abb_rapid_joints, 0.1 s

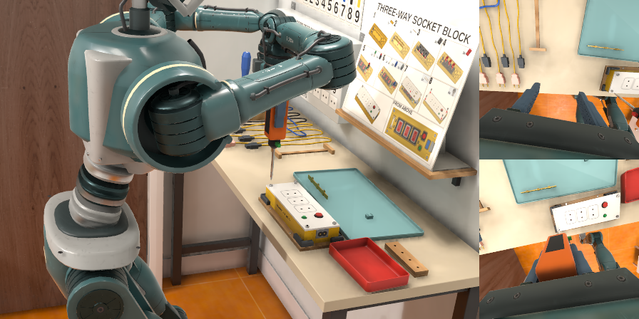R joints 104 -9 -93 80 -76 87 -92, 376 139 221, 1 0 -100, 0 -100 0, 42. L joints 98 67 -93 104 94 -93 27, 442 342 194, 1 0 -100, -18 -98 0, 72. Torso joints 391. Base. Camera -215 -1203 732, 33 86 -39, 94 -33 6
T_ROB_R: MoveAbsJ [103.8,-8.9,-92.9,79.7,-76.0,87.3,-92.2], vmax, fine, tool0;
T_ROB_R: g_MoveTo 41.9;
T_ROB_L: MoveAbsJ [98.1,66.9,-93.5,103.9,93.8,-92.8,26.8], vmax, fine, tool0;
T_ROB_L: g_MoveTo 72.0;
Set_torso [390.7];
Set_base [0.0,0.0,0.0];

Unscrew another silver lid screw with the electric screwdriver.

T_ROB_R: MoveAbsJ [103.0,-8.9,-93.6,80.1,-76.8,86.5,-92.0], vmax, fine, tool0;
T_ROB_R: g_MoveTo 28.7;
Set_base [0.0,0.1,0.0];
